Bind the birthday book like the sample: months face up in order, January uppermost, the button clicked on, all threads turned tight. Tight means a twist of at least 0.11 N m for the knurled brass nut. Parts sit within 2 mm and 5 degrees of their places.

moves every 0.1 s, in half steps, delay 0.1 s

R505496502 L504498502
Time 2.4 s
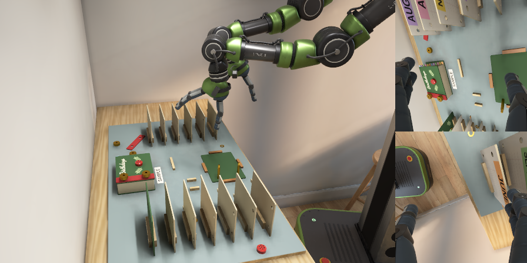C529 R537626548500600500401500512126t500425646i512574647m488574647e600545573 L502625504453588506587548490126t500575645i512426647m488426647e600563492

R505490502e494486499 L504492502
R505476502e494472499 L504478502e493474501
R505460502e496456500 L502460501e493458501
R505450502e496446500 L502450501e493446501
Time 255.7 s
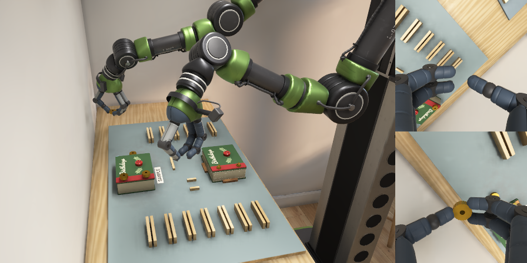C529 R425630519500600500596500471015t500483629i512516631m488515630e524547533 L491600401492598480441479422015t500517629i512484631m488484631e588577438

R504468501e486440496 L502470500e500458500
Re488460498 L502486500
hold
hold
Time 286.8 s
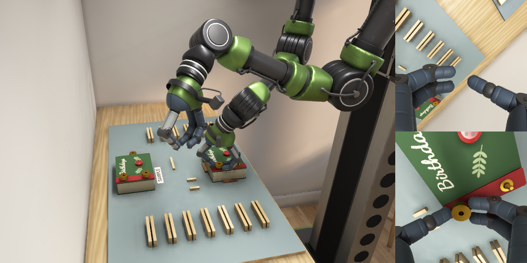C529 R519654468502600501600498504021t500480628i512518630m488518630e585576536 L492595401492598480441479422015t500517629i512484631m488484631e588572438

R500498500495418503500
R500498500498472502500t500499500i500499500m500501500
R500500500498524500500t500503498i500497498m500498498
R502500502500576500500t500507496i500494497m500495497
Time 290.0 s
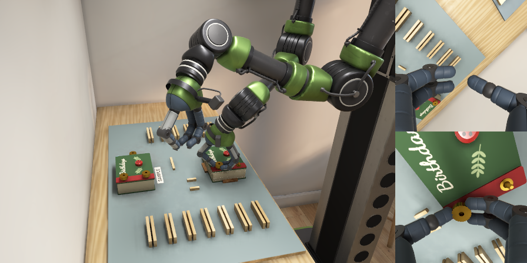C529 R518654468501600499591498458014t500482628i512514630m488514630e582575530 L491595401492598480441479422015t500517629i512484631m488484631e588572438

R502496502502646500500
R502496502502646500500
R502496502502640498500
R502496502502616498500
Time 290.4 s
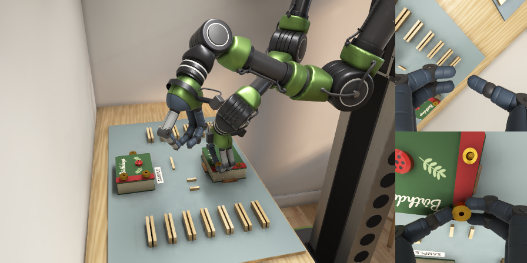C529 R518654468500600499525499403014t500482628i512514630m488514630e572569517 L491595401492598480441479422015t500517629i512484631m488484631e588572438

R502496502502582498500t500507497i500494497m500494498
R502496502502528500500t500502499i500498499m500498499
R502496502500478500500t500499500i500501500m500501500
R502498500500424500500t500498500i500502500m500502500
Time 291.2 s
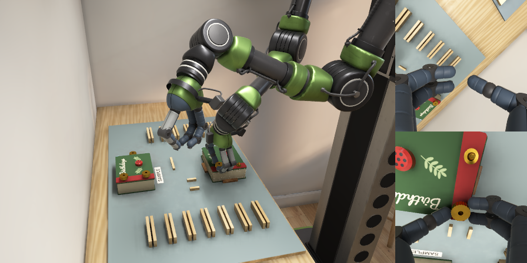C529 R518654468501600499566499425021t500479629i512518631m488517630e577572523 L492595401492598480441479422015t500517629i512484631m488484631e588572438

R502500502500354502500
R502498502498354502500t500501500i500502500m500502500
R502498502498360502500t500502502i500496500m500496501
R500498502497384504500t500503502i500495500
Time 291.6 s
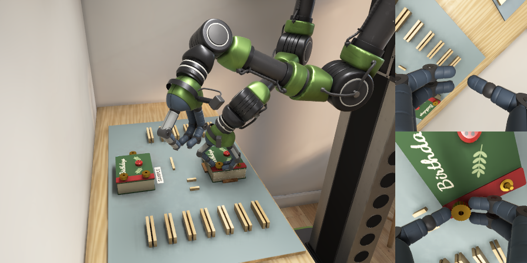C529 R519654468502600501600498504022t500479628i512518631m488518631e585576536 L492595401492598480441479422015t500517629i512484631m488484631e588572438

R500498502497416504500t500504501m500495500
R500498502498452502500t500499500i500500499
Rt500504498i500497498m500497498
R500500500498494500500t500507495i500494496m500495496
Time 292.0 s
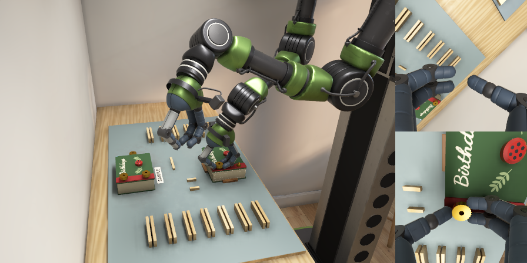C529 R518653468500600500591500541018t500480630i512516631m488514631e588577540 L492595401492598480441479422015t500517629i512484631m488484631e588572438

Rt500508496i500493497m500495497
Rt500507496i500493497m500494497
R502496502500504500500
R502496502500520500500
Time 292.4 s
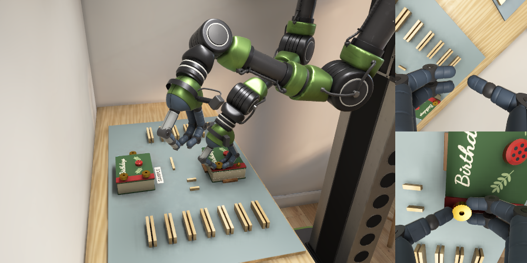C529 R518654468500600500591500541015t500482628i512515630m488513630e588577540 L491595401492598480441479422015t500517629i512484631m488484631e588572438

R502498502500544500500m500495498
R502498502500582500500
R502498502500616500500
R502498500502636500500
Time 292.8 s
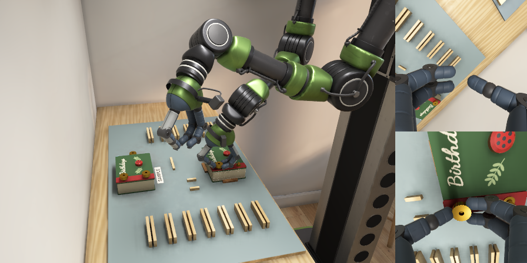C529 R518654468501600500600499500015t500482628i512515630m488513630e585576536 L491595401492598480441479422015t500517629i512484631m488484631e588572438

R502498500502644500500
R502498500502646500500t500508496i500493497m500494497
R502496502502646500500t500509496i500492497m500494497
R502496500502646500500t500510495i500491496m500493497
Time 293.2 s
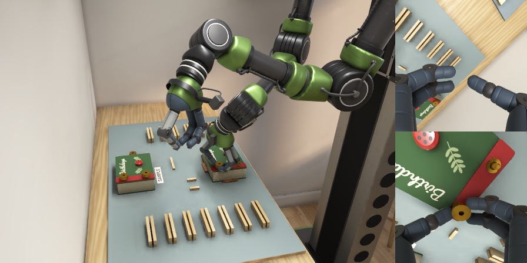C529 R518654468501600499564499423015t500482628i512515630m488513630e577572523 L491595401492598480441479422015t500517629i512484631m488484631e588572438

R502496500502640500500
R502496502502616498500
R502496502502582498500t500507496i500494497m500495497
R502496502500530498500t500503499i500498499m500498499
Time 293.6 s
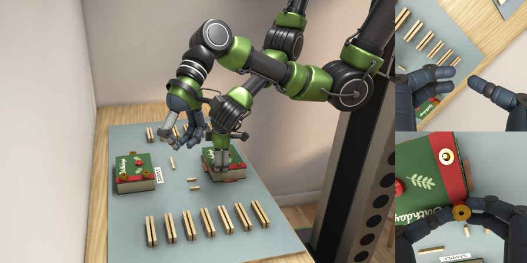C529 R518654468500600500496500400014t500482628i512515630m488512630e568567514 L491595401492598480441479422015t500517629i512484631m488484631e588572438

R502496500500478500500t500499500i500501500m500501500
R502498500498424500500t500498500i500502500m500502500
R502498500498386500500t500497500i500503500m500503500
R502498502500364500500
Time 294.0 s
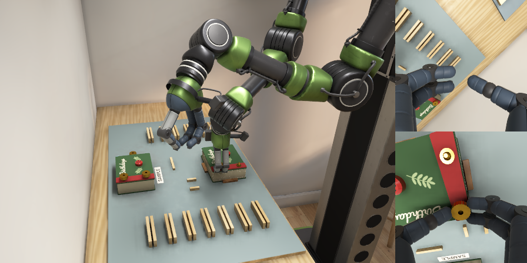C529 R518654468501600499529499404019t500479629i512517631m488514631e572569517 L492595401492598480441479422015t500517629i512484631m488484631e588572438

R502498502500356502500m500502500
R502500502500354502500i500502500m500503500
R501500504500354502500t500501500m500504500
R502500502500354502500
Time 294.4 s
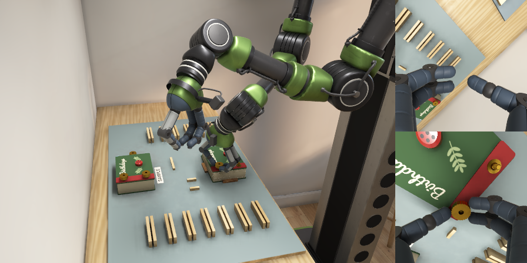C529 R518654468502600500592499461023t500478629i512519631m488518631e581575529 L492595401492598480441479422015t500517629i512484631m488484631e588572438

R502498502498360502500t500503501i500495500m500495500
R500498502495384503500t500504501m500495500
R500498500495418503500t500505500i500495500m500495500
R500498500498472502500t500501500i500499500m500499500
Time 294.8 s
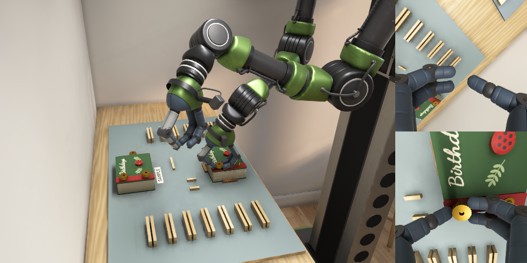C529 R518654468501600500594499533017t500481630i512516631m488515631e587577539 L492595401492598480441479422015t500517629i512484631m488484631e588572438

R500498500500524500500t500504497i500496498m500497498
R502500502500578498500t500508495i500493496m500494496
R502500502500614500500t500511493i500491495m500491495
R502498502500636502500
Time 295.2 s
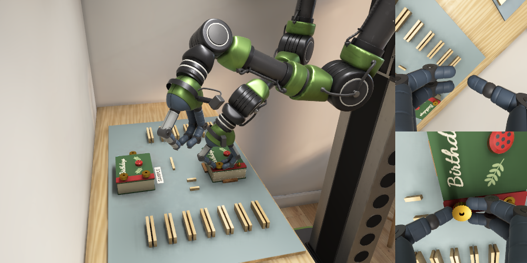C529 R519654468502600500600498500015t500483629i512515630m488515630e585576536 L491595401492598480441479422015t500517629i512484631m488484631e588572438

R500496502502644502500
R500496500502646502500
R502496500502646500500
R502496500502644500500
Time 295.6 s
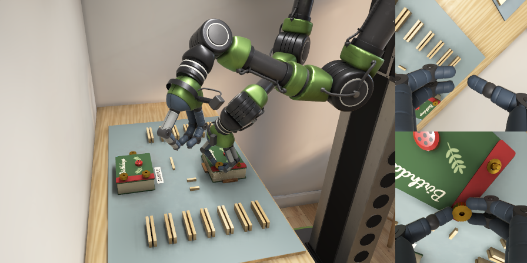C529 R518654468500600499564499423014t500483628i512514630m488514630e577572523 L492595401492598480441479422015t500517629i512484631m488484631e588572438

R502496500502640498500
R502496500502616498500
R502496500502586498500t500507497i500494498m500494498
R502498500500486500500t500503499i500499500m500497499
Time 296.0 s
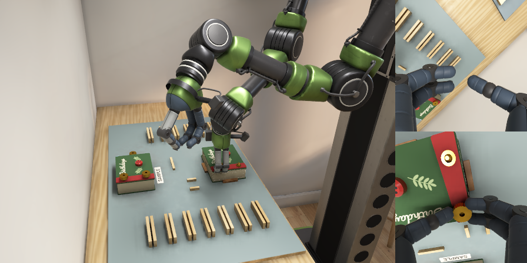C529 R519654468500600500497500400014t500483628i512512629m488515630e568566514 L491595401492598480441479422015t500517629i512484631m488484631e588572438

Rt500499500i500502501m500499500
Rt500498499i500504500m500501499
Rt500497500i500505500m500502500
Rm500502499
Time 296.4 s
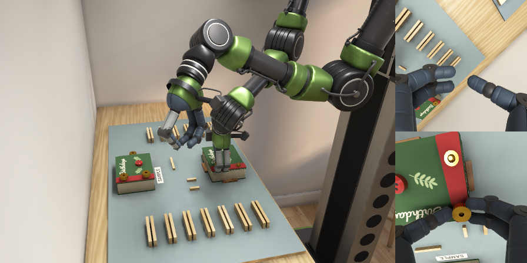C529 R519654468500600500514500401019t500480629i512516630m488516630e570568516 L492595401492598480441479422015t500517629i512484631m488484631e588572438

Rt500499500i500502500
R502500502
R502498502498498500500
R502498502500488500500
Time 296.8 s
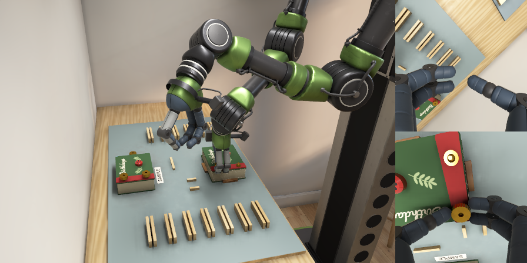C529 R519654468500600500515500401022t500479629i512518630m488517630e570568516 L491595401492598480441479422015t500517629i512484631m488484631e588572438

R500496502500472502500
R500498502500436502500
R500498502498406502500
R502498502500410500500
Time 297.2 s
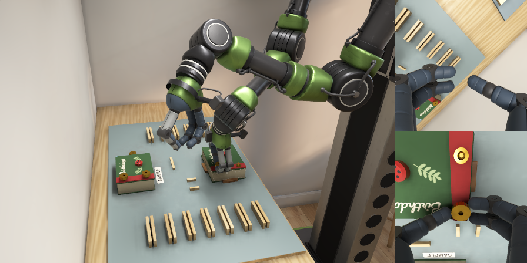C529 R518654468500600499546499411022t500479629i512518630m488517630e574570520 L491595401492598480441479422015t500517629i512484631m488484631e588572438

R502498502500436500500t500501500i500502500m500502500
R502498502500468502500
hold
hold
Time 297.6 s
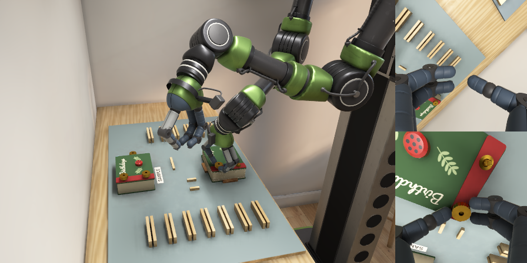C529 R518654468500600499569500428023t500480629i512519630m488519630e578573524 L492595401492598480441479422015t500517629i512484631m488484631e588572438

R500498500500500500500
hold
hold
R502500502t500503501i500496501m500497501
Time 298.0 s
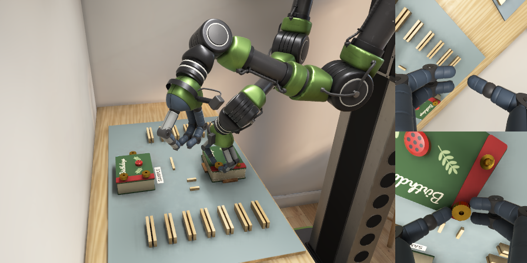C529 R518653468500600500569500428023t500480629i512520630m488519630e578573524 L491595401492598480441479422015t500517629i512484631m488484631e588572438

Rt500504501m500496501
Rt500499500i500495500
Rt500498500i500494500m500495500
Rt500503499i500498499m500498499
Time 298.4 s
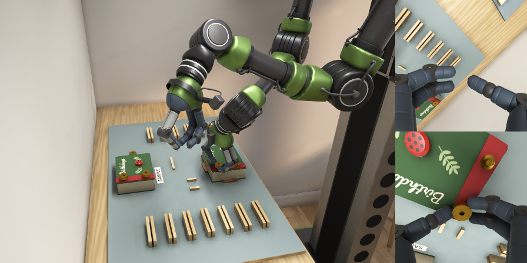C529 R518654468500600499569500428019t500480629i512516631m488516631e578573524 L491595401492598480441479422015t500517629i512484631m488484631e588572438

Rt500511495i500494496m500494496
Rt500517491i500490494m500491495
R502498502t500515491m500491495
Rm500490495
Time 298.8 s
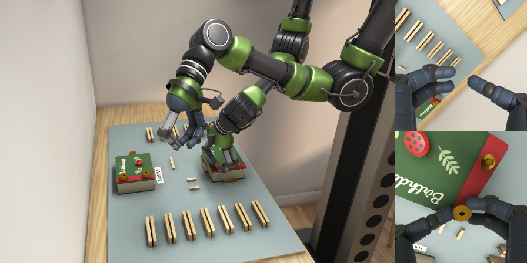C529 R518654468500600500569500428014t500483628i512515630m488514630e578573524 L491595401492598480441479422015t500517629i512484631m488484631e588572438

R504496501500508500500t500514491i500488494
R504496501500518500500
R502496500500524500500m500490495
R502498500500526500500i500489494
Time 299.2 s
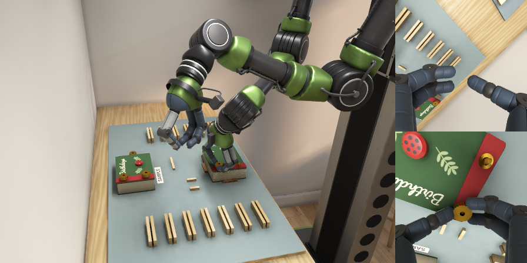C529 R518654468500600499563499422014t500484628i512514630m488514630e577572523 L491595401492598480441479422015t500517629i512484631m488484631e588572438

R502498500500526500500
R500496500500526502500
R500496500500522502500
R500496500500516500500
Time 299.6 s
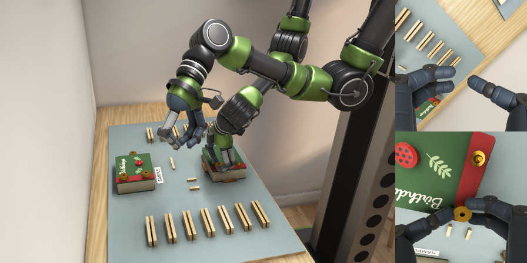C529 R518654468500600499551500414013t500484628i512513630m488515630e575571521 L491595401492598480441479422015t500517629i512484631m488484631e588572438

R500496500500512500500
R500496500500510500500
R500496500500510500500
R502498502500498500500
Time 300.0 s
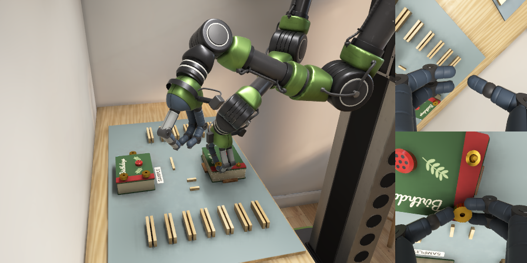C529 R518654468500600499546499411013t500484628i512513629m488515630e574571520 L491595401492598480441479422015t500517629i512484631m488484631e588572438

Rm500488494
hold
R502498500
hold
Rt500510495i500494497m500491496
Rt500503498i500498499m500497499
Rt500499500i500501500m500501500
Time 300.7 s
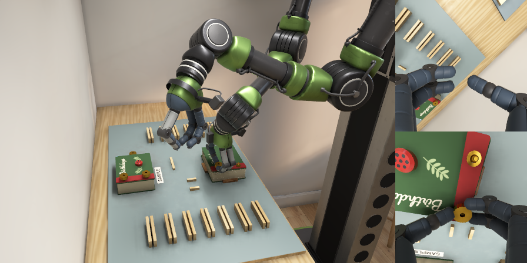C529 R518654468500600499548499412016t500482628i512514630m488517630e575571520 L492595401492598480441479422015t500517629i512484631m488484631e588572438

Rt500498500i500502500m500502500
Rt500497500i500503500m500503500
Rt500496500i500505500m500504500
Rt500493500i500510500m500507500
Ri500510500m500505500
Rt500497501i500506501
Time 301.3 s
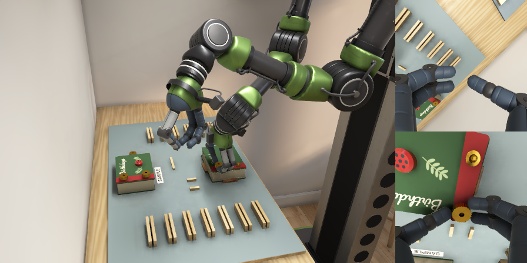C529 R518654468500600499548499412028t500476628i512520630m488522630e575571520 L491595401492598480441479422015t500517629i512484631m488484631e588572438

hold
hold
hold
R499472504
R491448507500498500500
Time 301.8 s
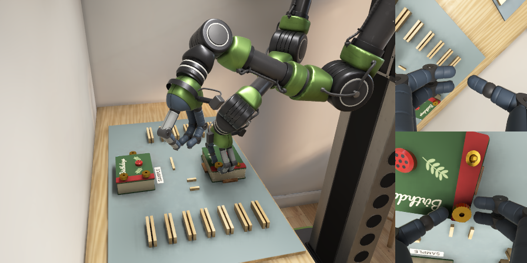C529 R518654468500600499548499412032t500475629i512525631m488524630e575571521 L491595401492598480441479422015t500517629i512484631m488484631e588572438

R461436518500488500500
R430442534500476500500
R402454544500466500500t500503499i500498499m500498500
R387466550500462500500t500501500i500499500m500500501
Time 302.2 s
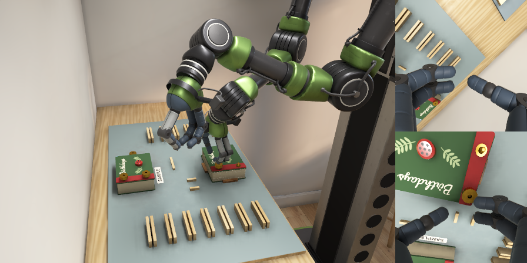C529 R510643472500600499555499417032t500475629i512525631m488524630e574572524 L492595401492598480441479422015t500517629i512484631m488484631e588572438

R383474551500460502500t500502499i500498499m500498500
R383476553502460502500t500500501i500499500m500500501
R385478554502460502500m500500499
R383476551500462502500m500501500
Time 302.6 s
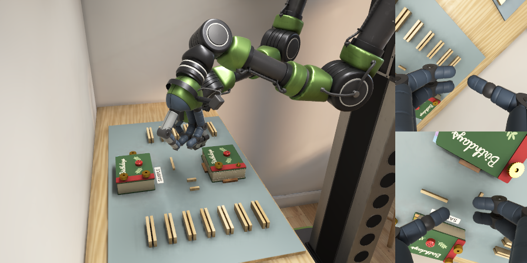C529 R490639481501600500574499433029t500476629i512523630m488523631e567570526 L491595401492598480441479422015t500517629i512484631m488484631e588572438

R383476551500462502500
R383476551500462502500
R383476551500460502500
R383476551499460504500
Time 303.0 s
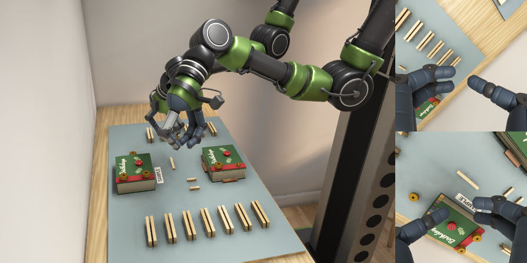C529 R469635491501600500588499452030t500476630i512523630m488523631e556566527 L491595401492598480441479422015t500517629i512484631m488484631e588572438

R390476548499462504500
R400478546500466502500
R422482537500474502500
R444486526500482502500
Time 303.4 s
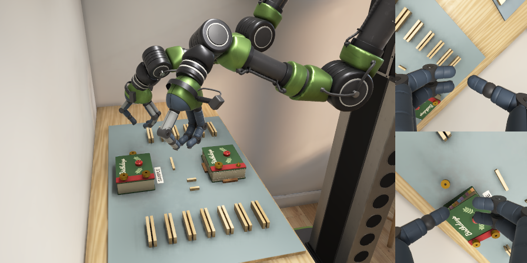C529 R450631499501600500596499473030t500476630i512523630m488523631e544560528 L491595401492598480441479422015t500517629i512484631m488484631e588572438

R470492514500490502500
R489494506
hold
hold
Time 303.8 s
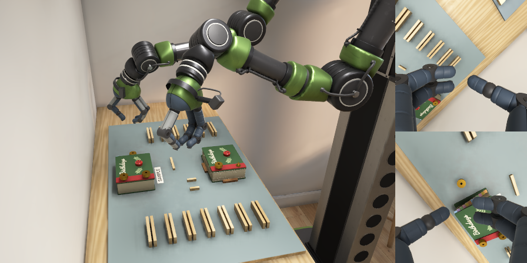C529 R444630502500600500598500479030t500476630i512523630m488523631e541558529 L491595401492598480441479422015t500517629i512484631m488484631e588572438

hold
hold
R502508500e494504497 L502508500e496508499
R502524500e494520497 L502524500e496524499
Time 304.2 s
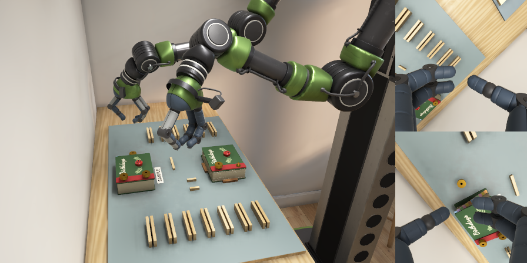C529 R444631502500600500598500479030t500476630i512523630m488523631e541558529 L491596401492598480441479422015t500517629i512484631m488484631e588572438

R502542500e494536497 L502542500e496540499
R502554500e494544497 L502556500e498550500
R502558500e494546497 L502560500e498552500
R502556502e494546497 L502558502e498552500
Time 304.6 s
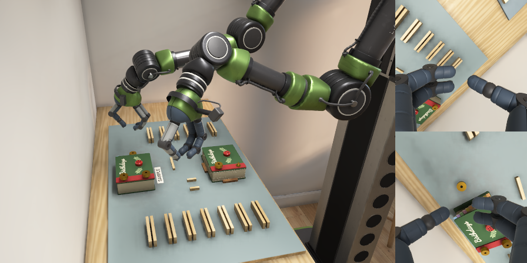C529 R444640502500600500598500479030t500476630i512523630m488523631e541566529 L491605401492598480441479422015t500517629i512484631m488484631e588580438

R502552502e494546497 L502552502e498550500
R502548502e496546497 L502548502e496550499
R502538500e498550500 L502538500e494548499
R504522501e500538500 L502522500e492536499
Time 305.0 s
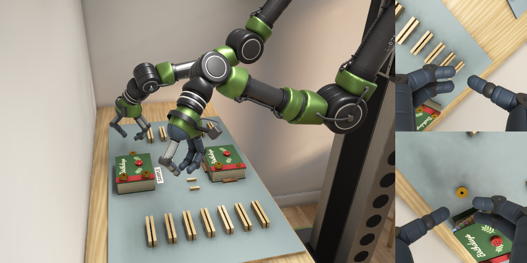C529 R444649502500600500598500479030t500476630i512523630m488523631e541575529 L491614401492598480441479422015t500517629i512484631m488484631e588590438

hold
hold
hold
hold
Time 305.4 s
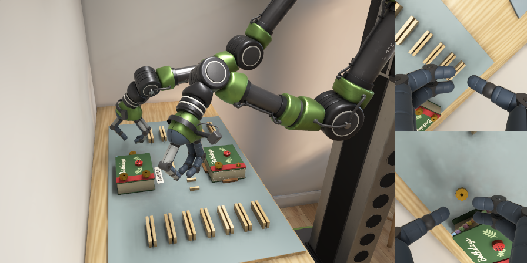C529 R444650502500600500598500479030t500476630i512523630m488523631e541578529 L491615401492598480441479422015t500517629i512484631m488484631e588592438

hold
R500510500
R500522500
R500536500502498500500
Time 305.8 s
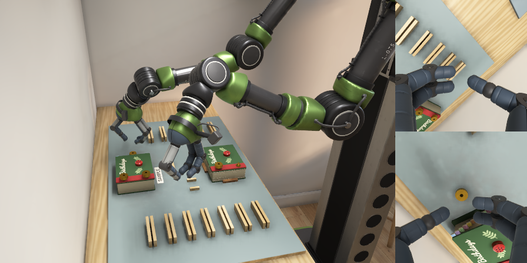C529 R444652502500600500598500479030t500476630i512523630m488523631e540577529 L491615401492598480441479422015t500517629i512484631m488484631e588592438

R502544500
R502550498
R502550500
R502542500
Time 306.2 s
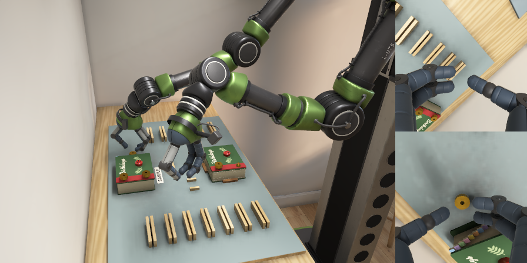C529 R444660502500600501598500479030t500476630i512523630m488523631e537573527 L491615401492598480441479422015t500517629i512484631m488484631e588592438

R502530500
R504518503
R504510503
R504504503
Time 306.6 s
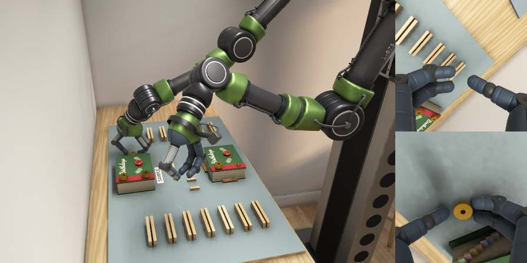C529 R443665502500600501598500480029t500477630i512523630m488523631e533570526 L491615401492598480441479422015t500517629i512484631m488484631e588592438

Rt500499500
hold
hold
Rt500504500i500495500m500495500
hold
